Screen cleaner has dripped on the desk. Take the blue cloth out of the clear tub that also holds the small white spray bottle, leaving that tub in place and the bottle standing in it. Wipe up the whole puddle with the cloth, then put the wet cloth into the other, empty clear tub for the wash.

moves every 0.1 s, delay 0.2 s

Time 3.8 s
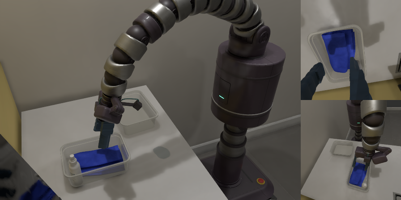C535 R454677430476597491534499406075e513568468

R491535499
R490539499
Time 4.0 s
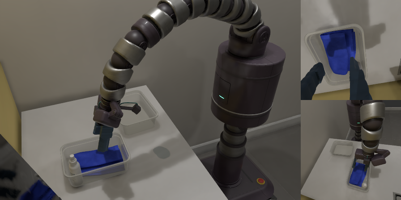C535 R453683430476597491534499406075e511574467

R491536498500500501500
R493526498
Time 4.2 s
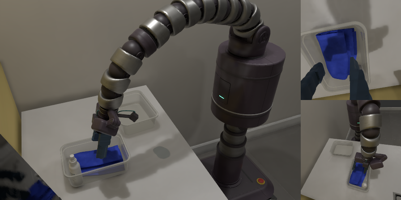C535 R450693429477597491534499406075e508583466

R496518500
R498506500
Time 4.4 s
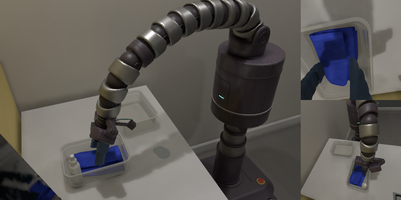C535 R449699429477597492534500406075e507590465

hold
hold
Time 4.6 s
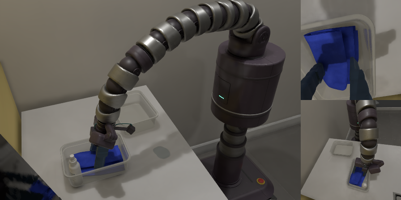C535 R448701428476597491534500406075e506592465

hold
R500499501
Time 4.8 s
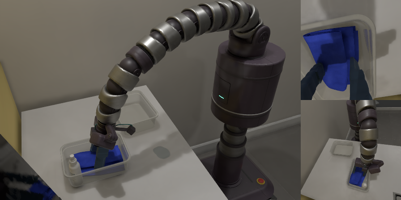C535 R448701428476597491534500406075e506592465

R500501501
R500503501
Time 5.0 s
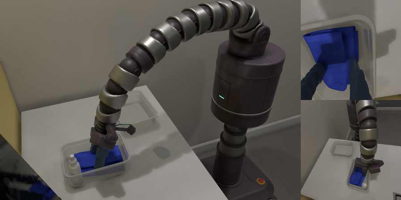C535 R448702428476597491534500406075e506592465

R501504501
R501504501
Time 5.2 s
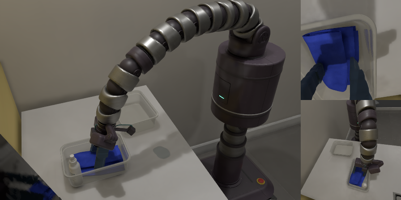C535 R448703428476597491534500406075e506593465

R501504501
R501504501
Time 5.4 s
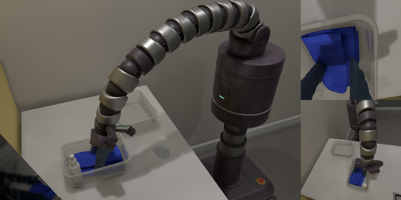C535 R448704429476597491534500406075e506594465

R501505501
R501498501
